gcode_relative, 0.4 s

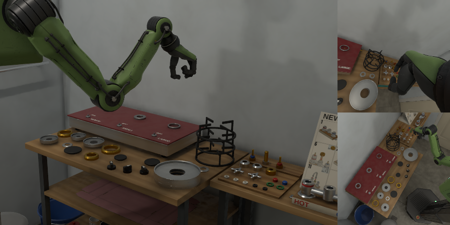R 591 -165 1194, 1 0 -100, 100 -4 1, 8, tips 18 31 106, 18 64 108, 6 43 74, -10 40 66. Base. Camera -291 -1437 1559, 52 80 -30, 84 -54 2

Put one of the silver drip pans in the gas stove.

G91 G1 X-0.4 Y-1.4 Z-0.3 A0.0 B0.0 C0.0 S8.0
M100 (base) 0.0 0.0 2.7
